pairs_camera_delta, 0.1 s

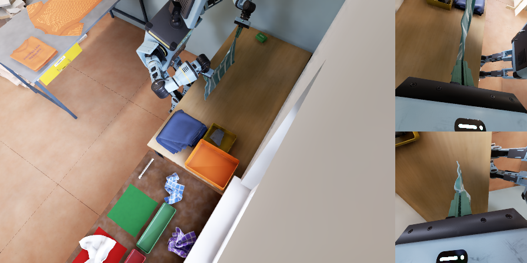R 58 -371 1665, 12 26 96, -84 -48 23, 3. L 295 -716 1807, -35 84 41, -86 -47 23, 2. Base. Camera 1725, -3 -39 -92

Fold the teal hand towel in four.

R: position x=+0 y=+0 z=+0 rotation rx=+0.1 ry=+0.1 rz=+0.0 grip=-2 | L: position x=+0 y=+0 z=+0 rotation rx=+0.0 ry=-0.1 rz=+0.0 grip=-2
